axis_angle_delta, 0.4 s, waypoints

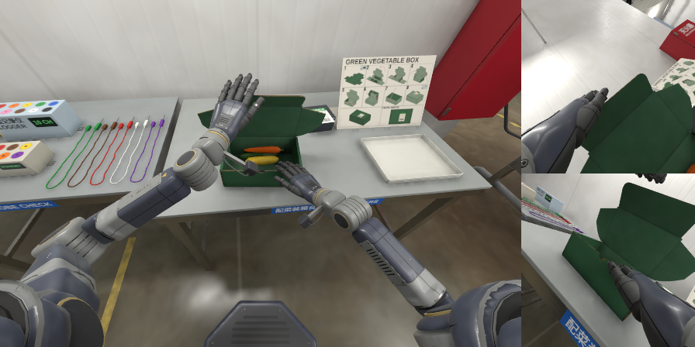R 485 -95 35, 32 29 -90, 82 41 41, 30, tips 56 104 75, 26 144 96, 4 154 102, -18 145 97, -40 123 85. L 589 45 262, 80 -20 -56, -51 27 -82, 29, tips 55 -104 74, 27 -143 97, 4 -153 102, -17 -145 98, -39 -123 85. Base. Head 0 50. Camera 109 1 589, 64 0 -77, 0 -100 0

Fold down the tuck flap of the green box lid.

right position: 0.0 -0.1 -0.5; rotation: 0.42 0.89 -0.19 1.4; gripper: 2.9; thumb: 0.0 0.0 0.0; index: 0.0 0.0 0.0; middle: 0.0 0.0 0.1; ring: 0.0 0.0 0.0; little: -0.1 -0.4 0.4
left position: 0.5 0.0 -4.0; rotation: 0.06 -0.98 -0.21 2.6; gripper: 2.9; thumb: 0.0 0.0 0.0; index: 0.0 0.0 0.1; middle: 0.0 0.0 0.0; ring: 0.0 0.0 0.0; little: -0.1 0.0 -0.1
base: 0.0 0.0 0.0
head: 0.0 -0.1
